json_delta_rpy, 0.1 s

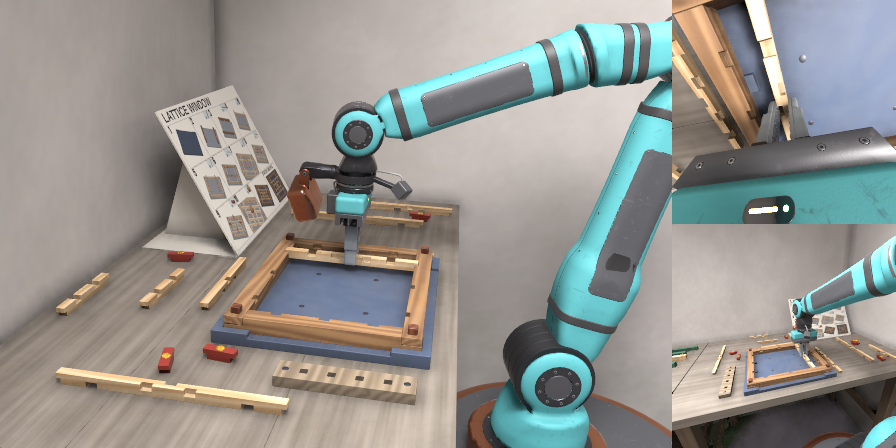R 431 14 841, 1 0 -100, 11 99 0, 14. Camera 398 1089 1264, 5 -95 -32, -100 -7 4

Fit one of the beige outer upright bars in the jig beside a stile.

{"arm": {"position": {"x": 0.7, "y": 0.1, "z": -2.4}, "grip": 0.00}}
